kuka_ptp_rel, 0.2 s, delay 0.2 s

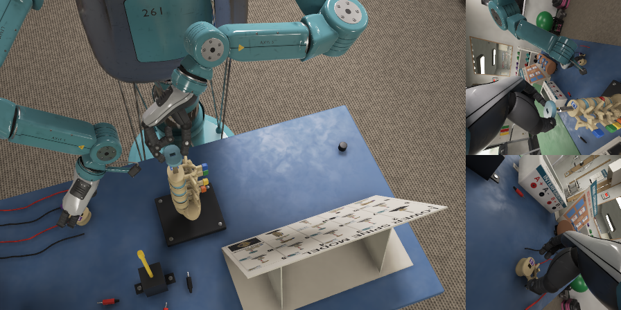R joints 82 43 -126 109 42 -90 124, 376 -330 59, -24 -24 -94, 71 -70 0, 58, tips 15 10 125, 24 83 126, 6 83 125. L joints 82 13 -77 108 52 -66 -6, 450 -93 324, 55 0 -84, 0 100 1, 17, tips 15 -24 124, 16 -69 125, 6 -44 65. Torso joints 392. Base. Camera 921 -142 1151, -45 17 -87, 32 95 1

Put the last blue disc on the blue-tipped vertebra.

R: GRIP(57.4)
L: PTP_REL {A1 -0.96, A2 0.04, A3 -0.66, A4 -0.10, A5 -1.19, A6 0.64, A7 0.12}
L: GRIP(2.5)
